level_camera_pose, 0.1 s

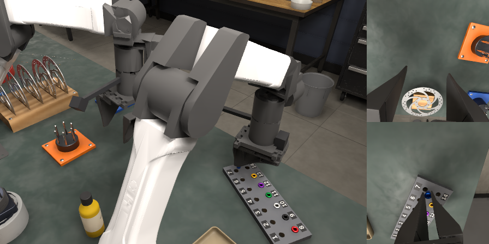R 129 484 503, 2 100 1, 54 -1 84, 13. L -152 418 533, -7 100 -1, -71 -5 70, 75. Camera 525, 0 60 80, 100 0 0
R532621376502600501554499584013 L462604383493600499429495570075

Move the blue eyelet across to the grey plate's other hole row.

R535621377503600501554497584003
